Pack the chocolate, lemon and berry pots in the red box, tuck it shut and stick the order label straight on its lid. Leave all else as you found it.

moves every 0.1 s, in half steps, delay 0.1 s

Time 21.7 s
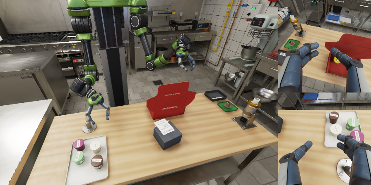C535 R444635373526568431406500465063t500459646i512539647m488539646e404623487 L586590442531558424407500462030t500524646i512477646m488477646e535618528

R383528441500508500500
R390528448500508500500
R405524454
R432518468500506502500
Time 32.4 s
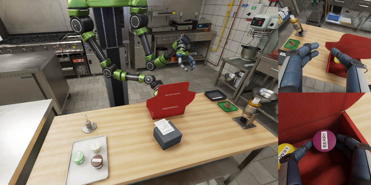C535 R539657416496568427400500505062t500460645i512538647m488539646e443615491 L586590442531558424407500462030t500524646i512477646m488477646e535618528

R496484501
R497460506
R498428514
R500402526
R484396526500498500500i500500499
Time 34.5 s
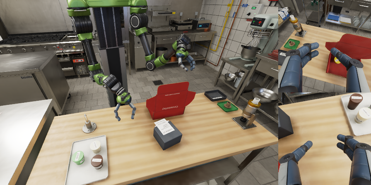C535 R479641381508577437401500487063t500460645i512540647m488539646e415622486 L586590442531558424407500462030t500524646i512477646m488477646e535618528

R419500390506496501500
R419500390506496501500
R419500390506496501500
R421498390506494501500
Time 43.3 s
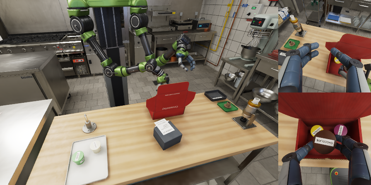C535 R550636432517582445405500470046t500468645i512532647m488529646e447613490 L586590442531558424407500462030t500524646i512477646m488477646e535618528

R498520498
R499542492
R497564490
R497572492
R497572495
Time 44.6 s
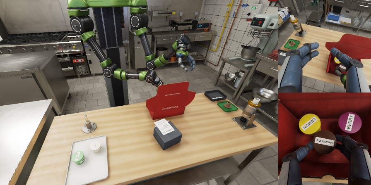C535 R551657430517582445405500470046t500468645i512533647m488530647e445614490 L586590442531558424407500462030t500524646i512477646m488477646e535618528

Rt500503500i500497500m500497500
Rt500501500i500499500m500499500
Rt500499500i500502500m500502500
Rt500497500i500503500m500503500
Rt500496500i500504500m500504500
Rt500493500i500506500m500508500
Ri500504500
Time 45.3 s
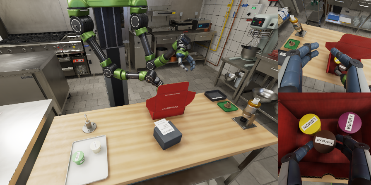C535 R551657430517582445405500470053t500464645i512536647m488533647e445614490 L586590442531558424407500462030t500524646i512477646m488477646e535618528

hold
hold
hold
R495486503
R493460509
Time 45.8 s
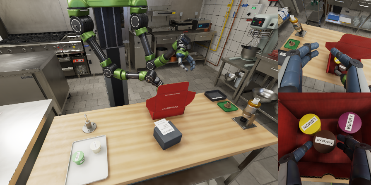C535 R551657430517582445405500470062t500460645i512539647m488539647e445614490 L586590442531558424407500462030t500524646i512477646m488477646e535618528

R488430516
R486404526
R478390525499498504500
R467388518495490509500
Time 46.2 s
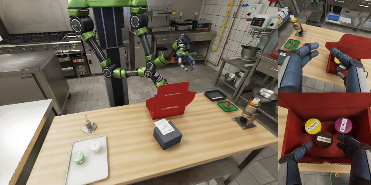C535 R549646433517582445405500470062t500460645i512539647m488539647e444614491 L586590442531558424407500462030t500524646i512477646m488477646e535618528

R456404498490482515500
R449428477487474522500
R445450460484470526500 L487506494500502500500
R444460454482468528500 L470520482500504500500
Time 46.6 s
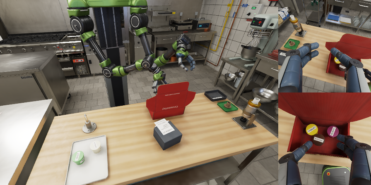C535 R542630432516580442409489460062t500460645i512539647m488539647e443615490 L586590442531558424407500462030t500524646i512477646m488477646e535618528

R442464451482468526500 L448538468502508500500
R442464453482466526500 L428552455502510500500
R440464451482466526500 L414562448504512501500
R442464451482468528500 L409568443502514500500
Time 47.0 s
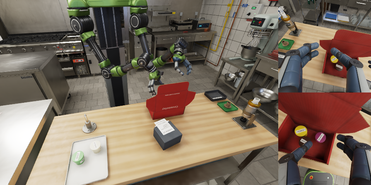C535 R533624424516576437422471445062t500460645i512539647m488539647e442614487 L577597437528558424406500466030t500524646i512477646m488477646e530620528

R442464453482468528500 L409570441502516500500
R442464453482468528500 L407570440502516502500
R442466453482468528500 L409570443504514503500
R442464453482468528500 L407568442504514501500
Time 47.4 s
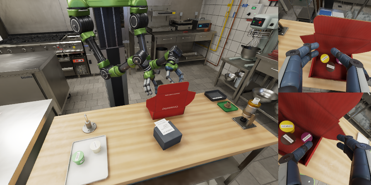C535 R523618415517572433439453436062t500460645i512539647m488539647e441614483 L562609427521560423403500475030t500524646i512477646m488477646e522622530

R446468456482470526500 L414564448502514500500
R453470461485474522500 L424556453502512500500
R465478473490480517500 L446540466
R480486485 L468522481500504500500
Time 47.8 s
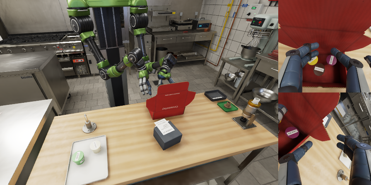C535 R515613408519568429459440432062t500460645i512539647m488539647e440613480 L548620418515561422402500482030t500524646i512477646m488477646e517623531

hold
hold
hold
hold
hold
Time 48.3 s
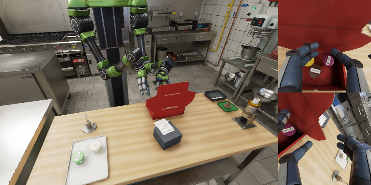C535 R513612407519567428463437431062t500460645i512539647m488539647e440613478 L546622416514561422402500483030t500524646i512477646m488477646e516623531

B499502499
B496509497
B490519494
B485529491
B480537489
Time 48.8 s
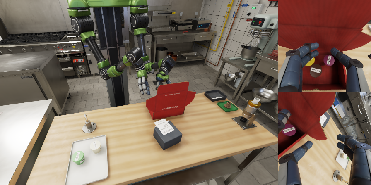C535 R514612408518568429462438431062t500460645i512539647m488539647e442613482 L546622417513561422401501484030t500524646i512477646m488477646e518623533

B477545486
B474552484
B472557482
B470559481
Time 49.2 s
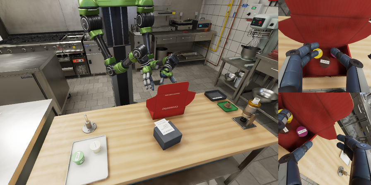C535 R522612422516567428459438433062t500460645i512539647m488539647e453613497 L555622430510561422401500487030t500524646i512477646m488477646e531623546

B469561481
B469561481
B470559481
B472556482
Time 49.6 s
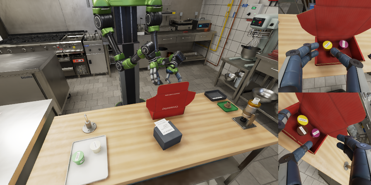C535 R535612439511567427456438436062t500460645i512539647m488539647e469613518 L568622445506561421400500493030t500524646i512477646m488477646e550623562

B474551484
B477545486
B481536489
B486528491
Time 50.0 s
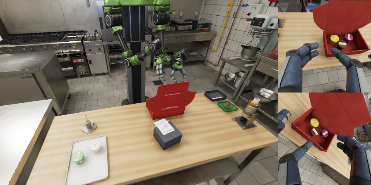C535 R546612454508567426453437438062t500460645i512539647m488539647e484613535 L580622458502561421400500498030t500524646i512477646m488477646e567623575

B490518494
B495509497
hold
hold
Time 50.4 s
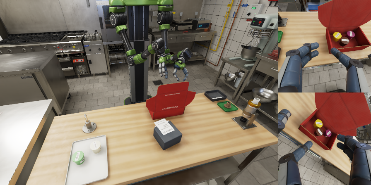C535 R551612459506567426452437439062t500460645i512539647m488539647e490613542 L584622463500561421400500500030t500524646i512477646m488477646e574623581

hold
hold
hold
R500492484495496505500t500507500i500493500m500493500 L494512487
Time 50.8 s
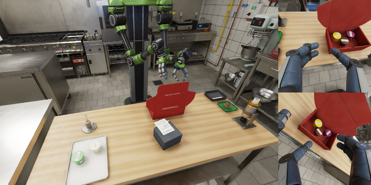C535 R550612459506567426451438439062t500460645i512539647m488539647e490613542 L583622462500561421400500500030t500524646i512477646m488477646e574623580

R500488458492490511500t500512500i500488500m500488500 L487528466
R500480425489482519500t500512500i500488500m500488500 L478548440
R499474407487478522500t500501500i500499500m500499500 L474560426
R498468397486474526500t500504499i500496499m500496499 L471568417
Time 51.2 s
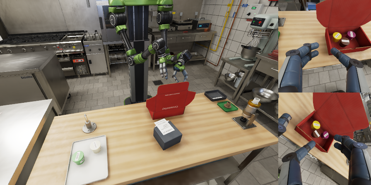C535 R550611453506565424458433439043t500469645i512530647m488530647e492610539 L582626458500561421400500500030t500524646i512477646m488477646e574623578

R499462395484472526500t500503500i500496500m500496500 L471570417
R497458395486470528500 L474570424500500500500
R497454395488470527500t500501501i500500501m500500501 L479568436
R495452394490470527500t500503499i500497499m500498499 L486562454
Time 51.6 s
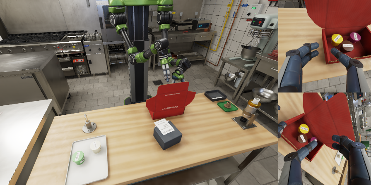C535 R550605435509560421479423440036t500473645i512526647m488526647e496602528 L578638443500561421400500500030t500524646i512477646m488477646e574620570

R493450394490468525500t500502500i500498500m500498500 L494556471
R492454402492470525500t500502499i500497499m500497499 L499548482
R492464414493474521500t500505499i500495499m500495499 L499540490
R497486439496482514500t500501500i500499500m500499500 L499524494
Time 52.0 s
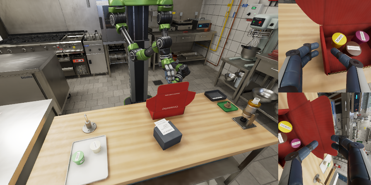C535 R550597416514558420502419442032t500475645i512524647m488524646e499590516 L576648437500562421400500500030t500524646i512477646m488477646e574618565

R497510465497490508500t500499501i500501501m500501501 L500510498
R498526486
R498528498i500502500
R500520502m500501500
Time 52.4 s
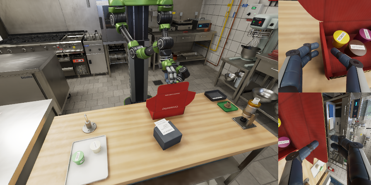C535 R549597408517557420512418444031t500475645i512523647m488523647e500584511 L576652436500561421400500500030t500524646i512477646m488477646e574618564

hold
hold
hold
R498498502
